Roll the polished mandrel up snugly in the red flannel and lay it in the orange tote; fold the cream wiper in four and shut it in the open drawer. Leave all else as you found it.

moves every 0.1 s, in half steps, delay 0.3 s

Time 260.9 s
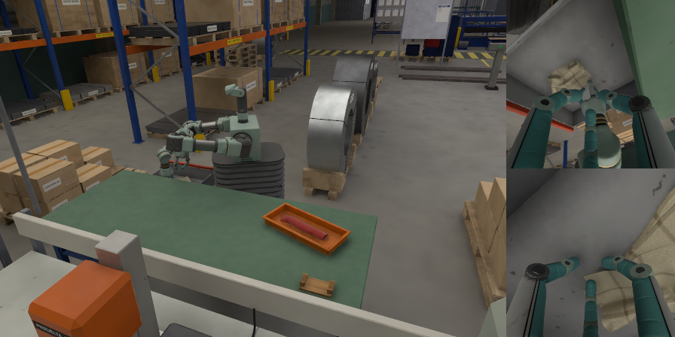C525 R346781778500600500600500506038t500473646i524514646m477514646e387694828 L376730750469594514457499410030t500523647i520488647m480488647e396660673

R479500504
R486500504
R494492502m499500501
R502482499
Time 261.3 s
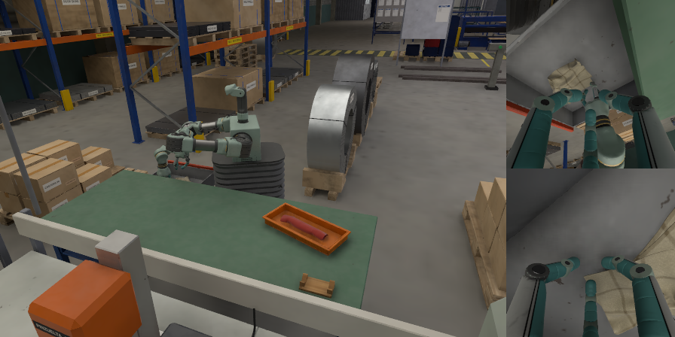C525 R341781779500600500600500506038t500473646i524514646m476514646e387694826 L376730750469594514457499410030t500523647i520488647m480488647e396660673

R517472494m499499501
R535466488m501499500
R546472483
R544478484m501500499
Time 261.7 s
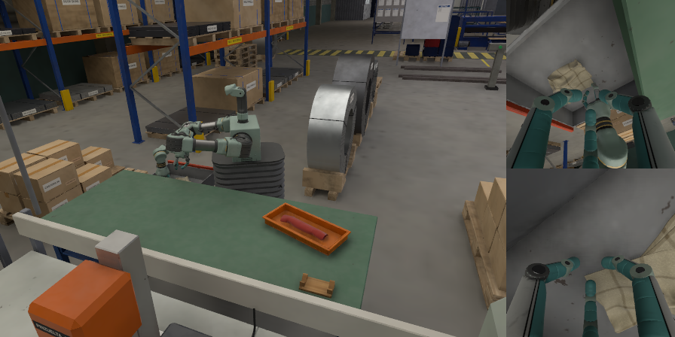C525 R341779779500600500600500506039t500473646i524514646m475514647e387693826 L376730750469594514457499410030t500523647i520488647m480488647e396660673

R530488488
hold
hold
hold
